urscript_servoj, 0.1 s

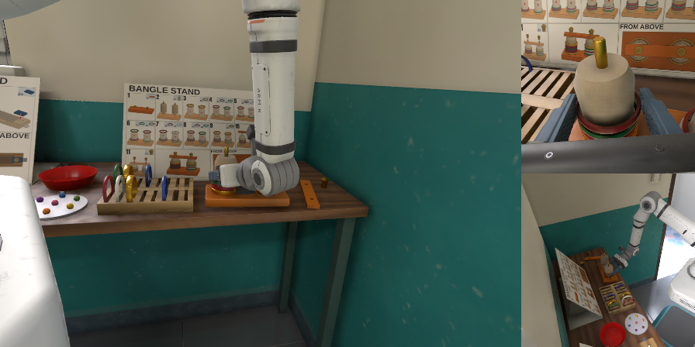R joints -6 57 114 104 69 9, 551 258 73, 18 93 -31, 98 -19 0, 67. Torso joints 489. Base. Camera 164 -290 302, 64 70 -32, 75 -66 7
servoj([-0.1099, 1.0021, 1.9812, 1.8198, 1.2097, 0.1639])
rq_move(99)
set_torso([0.489])
set_base([0.000, 0.000, 0.0000])

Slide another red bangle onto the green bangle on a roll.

servoj([-0.1113, 1.0031, 1.9806, 1.8215, 1.2089, 0.1636])
rq_move(109)
set_base([0.000, 0.000, -0.0001])
